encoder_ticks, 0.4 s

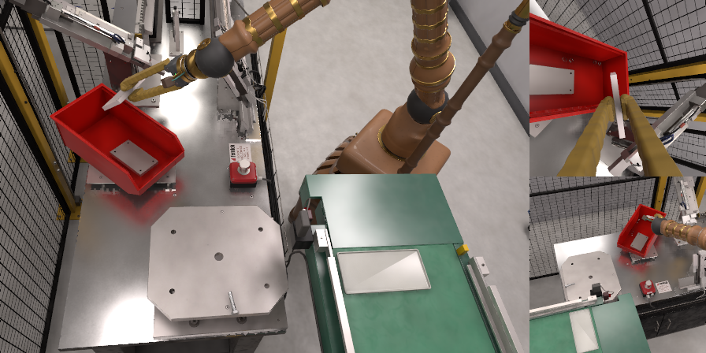R joints -58 26 100 108 -28 11, 684 792 250, 71 29 -64, 64 12 76, 11. Camera -67 1309 1120, 26 -52 -81, -77 -62 14
1388,2347,3186,3282,1729,2178,11

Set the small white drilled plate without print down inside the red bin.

1354,2462,2984,3425,1522,2089,7
